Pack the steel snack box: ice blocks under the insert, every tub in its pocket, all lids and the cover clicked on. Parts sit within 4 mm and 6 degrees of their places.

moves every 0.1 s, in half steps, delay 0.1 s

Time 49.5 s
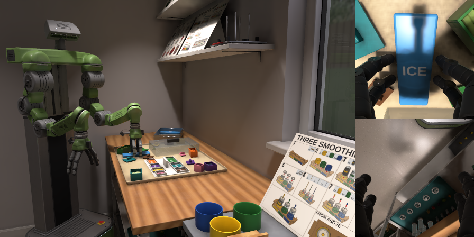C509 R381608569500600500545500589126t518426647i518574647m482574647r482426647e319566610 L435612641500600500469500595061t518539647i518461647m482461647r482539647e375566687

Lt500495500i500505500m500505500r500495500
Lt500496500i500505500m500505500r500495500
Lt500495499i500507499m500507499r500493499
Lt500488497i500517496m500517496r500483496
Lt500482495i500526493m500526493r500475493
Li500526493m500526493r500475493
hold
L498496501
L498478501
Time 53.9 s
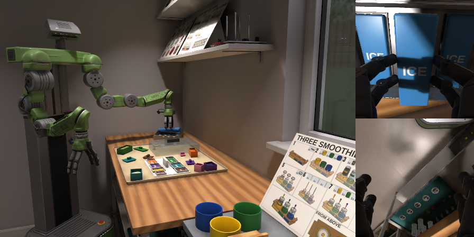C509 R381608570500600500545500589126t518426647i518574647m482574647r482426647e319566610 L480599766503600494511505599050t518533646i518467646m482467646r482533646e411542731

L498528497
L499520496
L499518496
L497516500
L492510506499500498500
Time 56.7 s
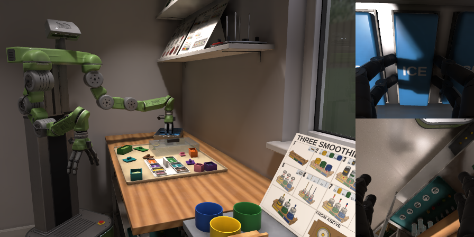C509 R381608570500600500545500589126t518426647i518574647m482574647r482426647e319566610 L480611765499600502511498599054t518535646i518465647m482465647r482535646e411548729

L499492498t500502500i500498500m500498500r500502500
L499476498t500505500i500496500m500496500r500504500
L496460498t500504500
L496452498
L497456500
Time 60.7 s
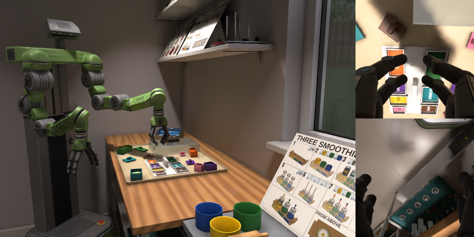C509 R381608569500600500545500589126t518426647i518574647m482574647r482426647e319566610 L471590620500600500595501532023t518519647i518481646m482481647r482520647e409539665

hold
L498500504
L499500506
hold
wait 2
B503497500
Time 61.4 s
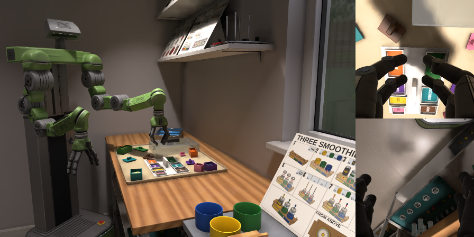C509 R381608569500600500545500589126t518426647i518574647m482574647r482426647e319566610 L471591620500600500595501532023t518519647i518481646m482481647r482520647e409539665

B512489500
B523478499
B533469499
B537465499
B536466499
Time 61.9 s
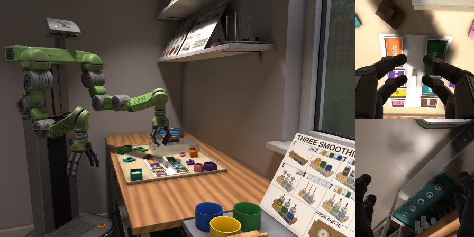C509 R385608559500600499545501589126t518426647i518574647m482574647r482426647e323566598 L474590610500600499595501532023t518519647i518481646m482481647r482520647e413539654

B529472499
B518483499
L494492515
hold
hold
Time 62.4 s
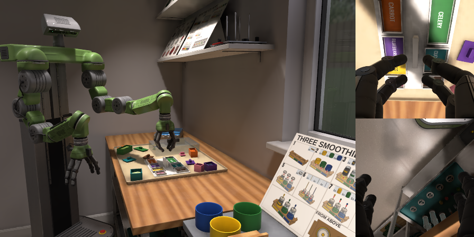C509 R391609540500600501546500589126t518426647i518574647m482574647r482426647e328566582 L481591591499600500595500531023t518519647i518481646m482481647r482520647e418539637

hold
hold
hold
hold
hold
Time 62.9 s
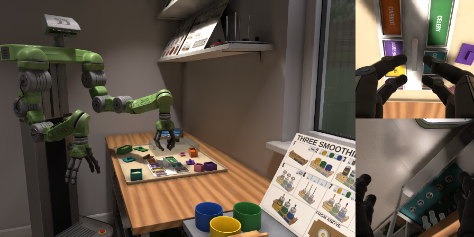C509 R391609542500600500546500589126t518426647i518574647m482574647r482426647e328566582 L481591592499600500595501531023t518519647i518481646m482481647r482520647e419539637

hold
hold
L500528503
L501556502
L498566501
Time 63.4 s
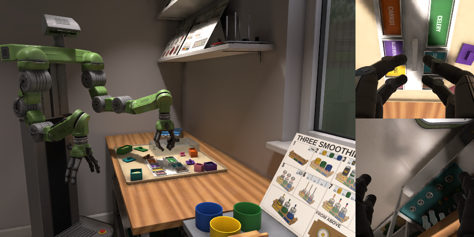C509 R390608542500600500546500589126t518426647i518574647m482574647r482426647e328566582 L480593593500600500595501531023t518519647i518481646m482481647r482520647e418540637

L498556501
L497540502
L497524502
L498510501
hold
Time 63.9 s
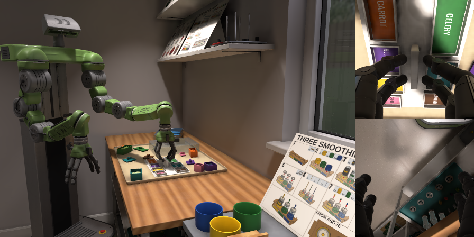C509 R390608542500600500546500589126t518426647i518574647m482574647r482426647e328566582 L480606593499600500595501531023t518519647i518481646m482481647r482520647e418546638

hold
hold
Lt500495500i500505500m500506500r500495500
hold
Lt500495500r500495500
Lt500495500i500505500m500505500r500495500
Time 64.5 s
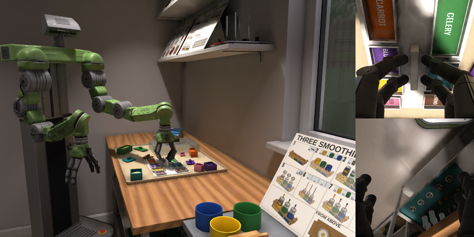C509 R390608542500600500546500589126t518426647i518574647m482574647r482426647e328566582 L480606592500600500595501531016t518516647i518484647m482484647r482517647e418547638

Lt500496500i500505500m500504500r500495500
Lt500497499i500504499m500505498r500496499
Lt500490495i500515493m500517492r500485493
Lt500483491i500525487m500526486r500476487
Lt500483491i500524487m500526486r500476487
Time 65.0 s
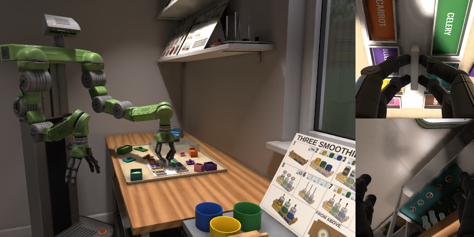C509 R390608542500600500546500589126t518426647i518574647m482574647r482426647e328566582 L480607592500600500595501531008t518512646i518488646m482488647r482512646e418547638

Lt500481490i500527485m500528484r500473485
L498480504i500528484m500529483r500472484
L499454508t500481490
L498432527500502500500
L497422555500504500500t500481489
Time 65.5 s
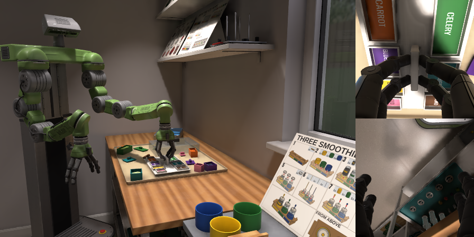C509 R390608542500600500546500589126t518426647i518574647m482574647r482426647e328566582 L481602593500600499595500531006t518511646i518489646m482489646r482511646e418545638

L498430582500506500500
L499446600501506502500
L499462610501506502500
L498470612501508502500
L498478612501508502500
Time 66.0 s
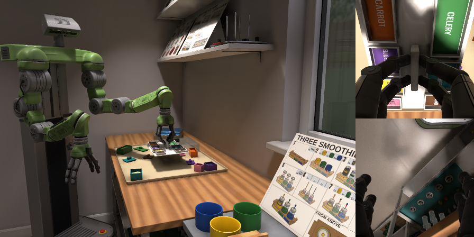C509 R390608542500600500546500589126t518426647i518574647m482574647r482426647e328566582 L480586617501600499597500526006t519510645i518489646m482489646r482511646e412541653

Re502502499 L500484614501508502500e482482549
L498490615502508503500
L496494616501508502500
L496500616503508500500e489510541
L499498617503508500500e495514539
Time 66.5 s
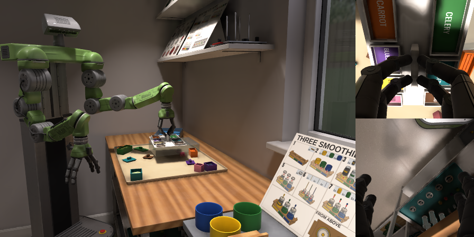C509 R390608542500600500546500589126t518426647i518574647m482574647r482426647e328567582 L480583647500600498598500518006t519510645i518489646m482489646r482511646e407540666

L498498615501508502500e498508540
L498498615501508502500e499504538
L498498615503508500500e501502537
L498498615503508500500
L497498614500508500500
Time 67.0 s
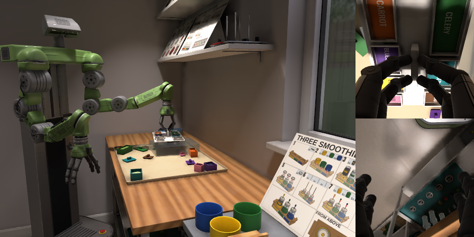C509 R390608542500600500546500589126t518426647i518574647m482574647r482426647e328567582 L480583675500600499599500512006t519510645i518489646m482489646r482511646e406542674

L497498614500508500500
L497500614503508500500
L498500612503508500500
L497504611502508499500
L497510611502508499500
